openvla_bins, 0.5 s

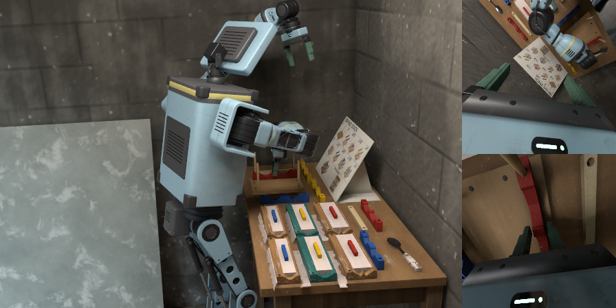R 206 86 2319, -9 95 31, -3 -31 95, 32. L 284 -378 1981, 29 94 16, -54 2 84, 110. Base. Camera 877, -5 -95 -32

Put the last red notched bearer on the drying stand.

137 87 79 127 104 120 92 128 128 128 128 128 128 255 128 128 128
